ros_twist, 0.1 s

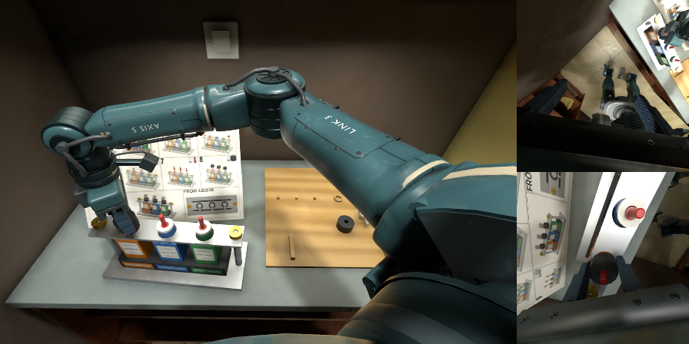R 504 -5 151, 0 -1 -100, -100 9 0, 42. L 330 253 542, 0 0 -100, 0 -100 0, 110. Base. Head -35 41. Camera 97 -49 551, 61 -43 -66, -58 -82 0

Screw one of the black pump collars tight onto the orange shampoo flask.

right_twist: {linear: {x: 0.000, y: 0.000, z: 0.000}, angular: {x: 0.00, y: -0.02, z: -0.79}}
right_gripper: {position: 0.036}
left_twist: {linear: {x: 0.000, y: 0.000, z: 0.000}, angular: {x: 0.00, y: 0.00, z: 0.00}}
left_gripper: {position: 0.110}
cmd_vel: {linear: {x: 0.000, y: 0.000}, angular: {z: 0.00}}
head: {pan: 0.00, tilt: 0.00}
